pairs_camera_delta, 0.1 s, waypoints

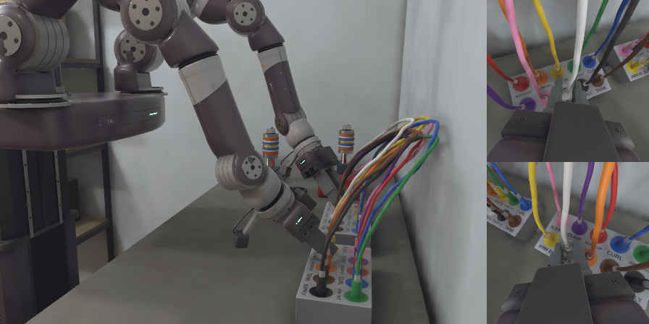R 145 153 788, 68 63 38, 35 19 -92, 22. L 223 82 1016, 48 82 -31, -70 14 -70, 22. Base. Camera 1257, 0 -98 -20

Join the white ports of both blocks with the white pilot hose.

R: position x=-20 y=-18 z=-14 rotation rx=+0.1 ry=-0.1 rz=+0.6 grip=+1 | L: position x=-10 y=-22 z=+6 rotation rx=+0.2 ry=-0.1 rz=+0.4 | base forward=+0 left=+0 turn_left=+0.0
